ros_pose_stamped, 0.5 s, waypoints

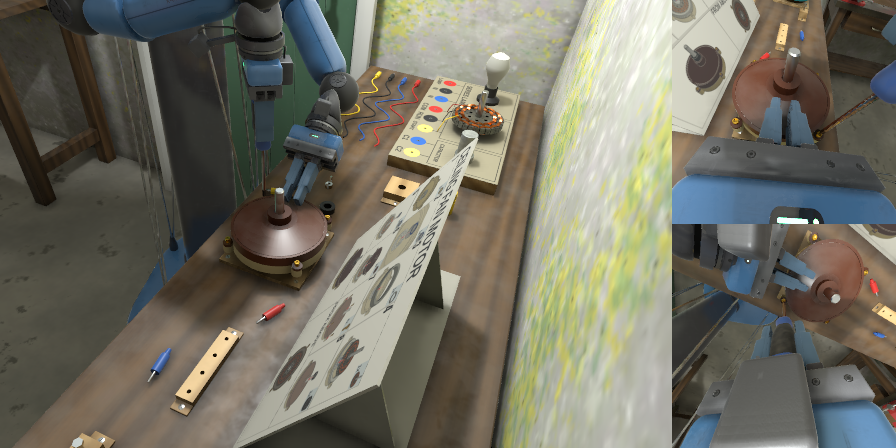R 321 48 994, 0 0 -100, 99 -14 0, 30. L 371 85 883, 62 -61 -49, -70 -71 0, 13. Base. Camera 997 -141 1395, -68 34 -65, 39 92 8
right_pose: {position: {x: 0.3213, y: 0.0478, z: 0.9938}, orientation: {x: 0.756, y: 0.654, z: 0.001, w: 0.001}}
right_gripper: {position: 0.0301}
left_pose: {position: {x: 0.3708, y: 0.0855, z: 0.8831}, orientation: {x: 0.800, y: -0.326, z: 0.466, w: 0.192}}
left_gripper: {position: 0.0127}
base: {forward: 0.0000, left: 0.0000, turn_left: 0.000}

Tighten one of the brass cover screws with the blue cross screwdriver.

right_pose: {position: {x: 0.3228, y: 0.0486, z: 0.9848}, orientation: {x: 0.925, y: 0.381, z: 0.000, w: 0.002}}
right_gripper: {position: 0.0000}
left_pose: {position: {x: 0.3706, y: 0.0853, z: 0.8781}, orientation: {x: 0.803, y: -0.327, z: 0.461, w: 0.191}}
left_gripper: {position: 0.0128}
base: {forward: 0.0000, left: 0.0001, turn_left: 0.000}
